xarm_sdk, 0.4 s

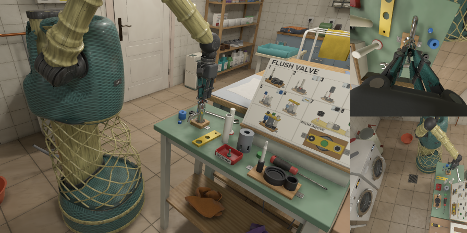R 623 82 159, 0 0 -100, -90 43 0, 17. Camera 880 -894 587, -33 81 -48, 92 40 3
arm.set_servo_cartesian([622.7, 81.6, 159.2, 179.8, 0.2, -115.4])
arm.set_gripper_position(128)

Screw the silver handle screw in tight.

arm.set_servo_cartesian([620.9, 81.4, 159.9, 179.8, 0.2, -106.6])
